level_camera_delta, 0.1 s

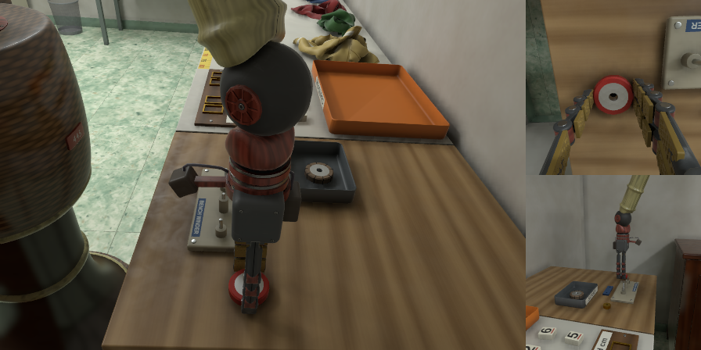R 9 418 310, -1 100 0, -2 0 100, 54. Camera 1204, 4 61 79, 100 -6 0

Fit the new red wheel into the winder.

R500472501500500500494
